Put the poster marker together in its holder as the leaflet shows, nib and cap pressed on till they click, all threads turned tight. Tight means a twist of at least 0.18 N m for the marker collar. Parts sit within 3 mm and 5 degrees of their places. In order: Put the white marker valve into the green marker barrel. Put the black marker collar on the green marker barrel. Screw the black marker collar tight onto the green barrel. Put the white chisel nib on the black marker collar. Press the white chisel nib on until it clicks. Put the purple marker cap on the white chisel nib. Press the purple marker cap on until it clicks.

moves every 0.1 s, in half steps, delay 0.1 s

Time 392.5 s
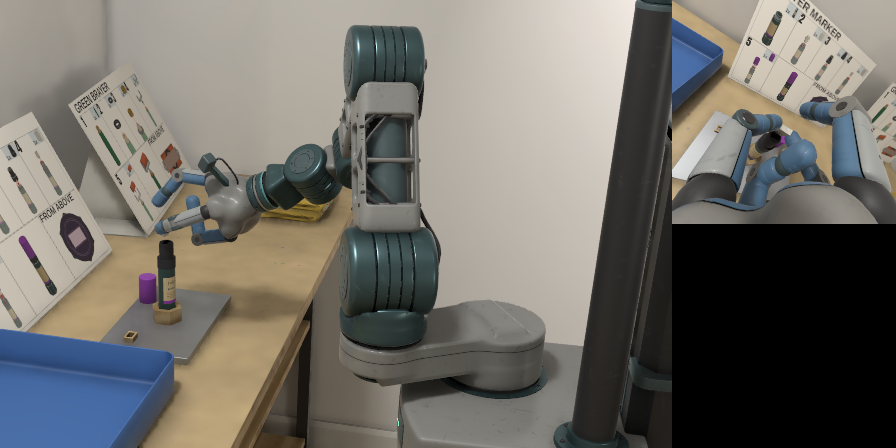C521 R442645624414545525535516592012t500484658i541500657m500515656r523500598e518566571

hold
hold
R500502503498492503500
R501504506493476510500
R501506508493474510500
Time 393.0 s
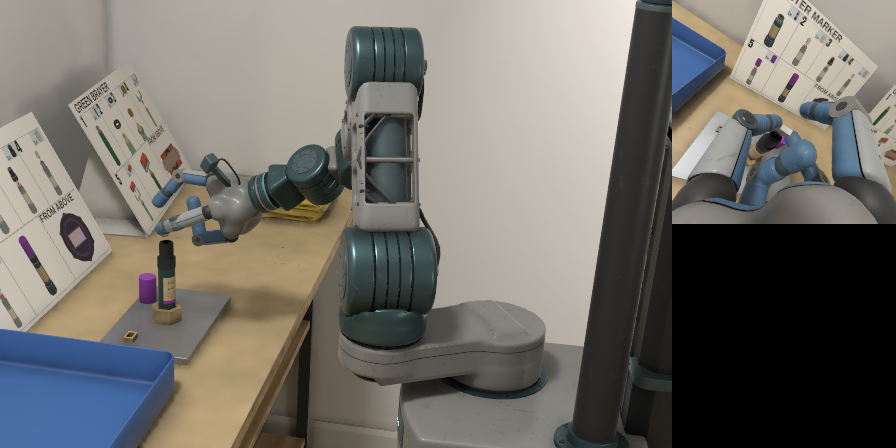C521 R441645624411543518528519594012t500484658i541500657m500515656r523500598e519568577

R502508504496484505500
R500510497499494502500
R501510498
R500508503
R503504502
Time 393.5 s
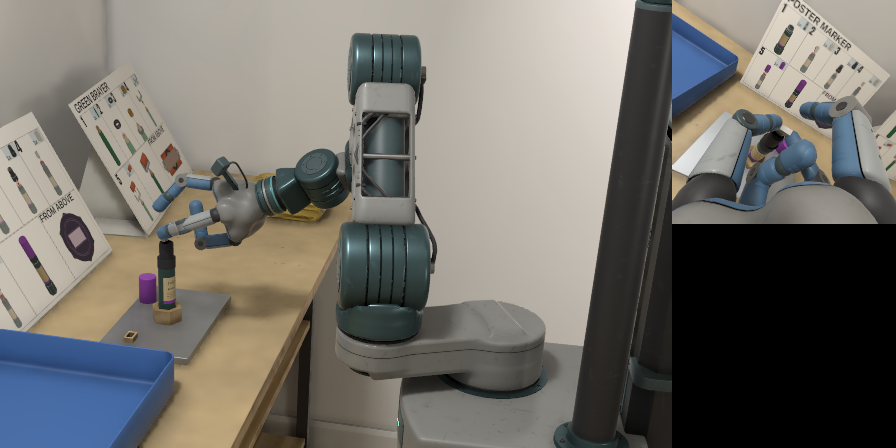C521 R442647625409541511521521595012t500484658i541500657m500515656r523500598e519570584

R503504502
R506502505500500497500
R505502504502500494500
R502500501504500485500
R497500498505500476500
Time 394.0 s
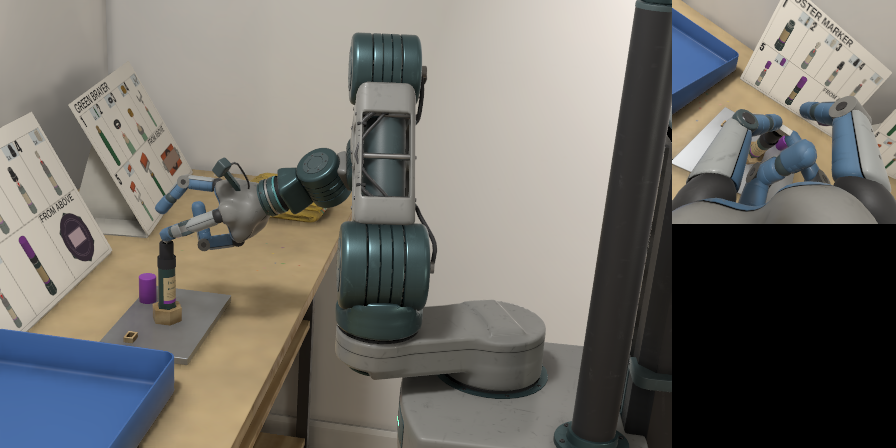C521 R443648626411545511521519596012t500484658i541500657m500515656r523500598e519569582

R494498498507500470500
R491500498508500469500
R490500497508500466500
R490500497508500466500
R492500497505502476500
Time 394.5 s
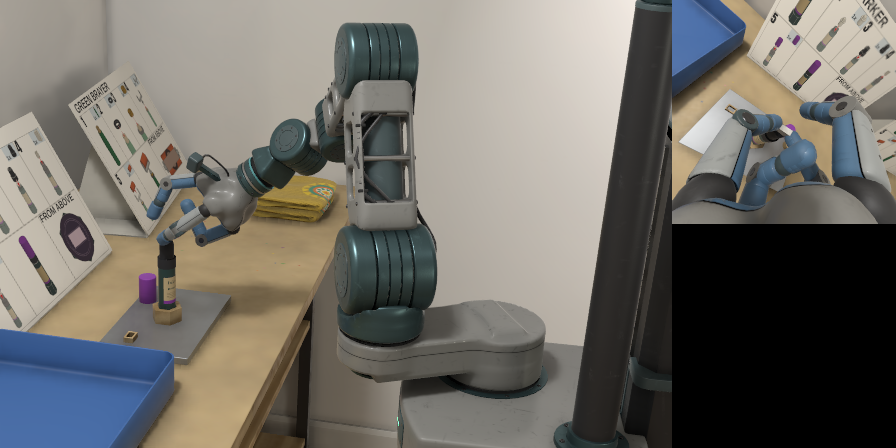C521 R441649625427567514525506597012t500484658i541500657m500515656r523500598e515564568

R497504498503502490500
R500506500
hold
hold
hold
Rt500490498i506500500m500507500
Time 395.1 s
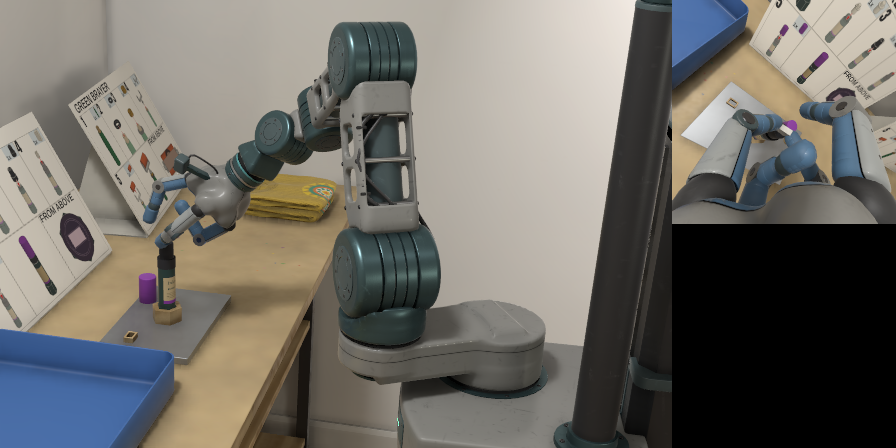C521 R441650625430570516526504597012t500484658i541500657m500515656r523500598e514564567

hold
Rt500490497
Rt500486500m500507499
Rt500491501m500508500
Rt500495502m500510501
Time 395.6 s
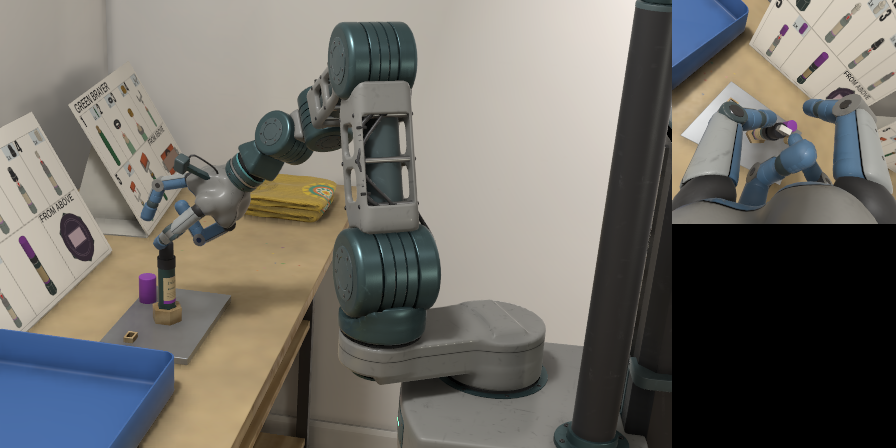C521 R441650625430570516526504597035t500469656i547500657m500523656r523500598e514564567

Rm500508502
hold
Rt500501500
hold
Rm500501500
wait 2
R520500493500496490500
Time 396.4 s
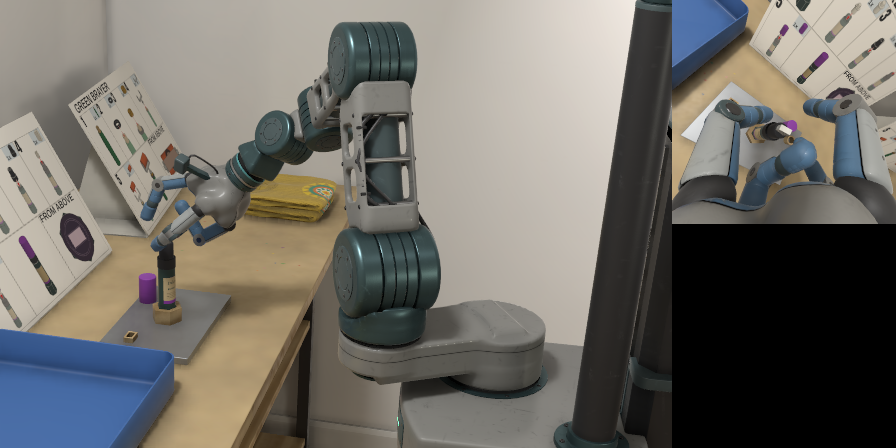C521 R441650625430570516526504597046t500467658i547500657m500532658r523500598e514564567

R540500487502494481500
R542506487502494481500
R531514488500496483500
R516516495
R505516496
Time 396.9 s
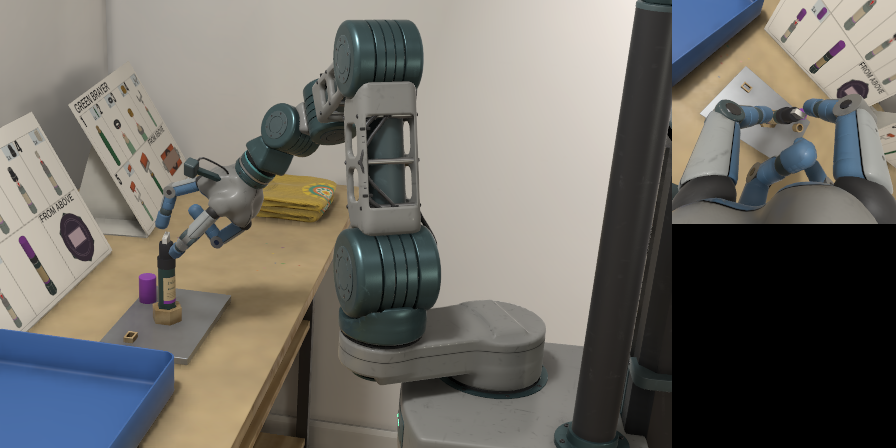C521 R449652622439578514522500598046t500467658i547500657m500532658r523500598e516562562

R500516500
R500514500
R503516500
R503518500i498500500
R500522500i494500500
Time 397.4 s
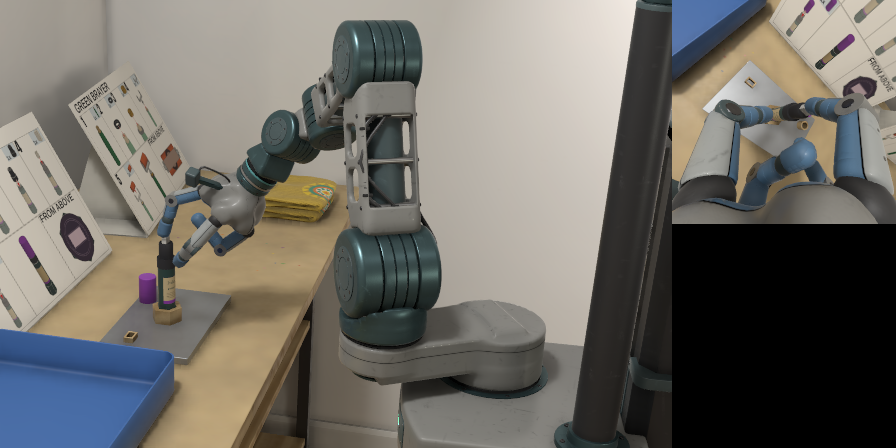C521 R449655622439578514522500598046t500467658i552500657m500532658r523500598e516563564

R500522500i488500500
R500520500i488500500
hold
hold
R501488498496500492500
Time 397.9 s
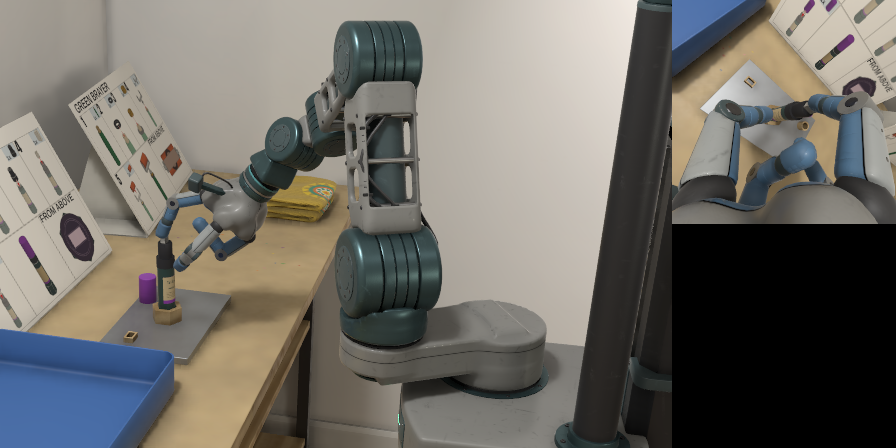C521 R449656622438577515522499598046t500467658i555500658m500532658r523500598e516563565

R503460502496496492500
R505442524496480495500i489500499
R507440550496464499500i495500499
R484464581496448502500
R457496598496438505500
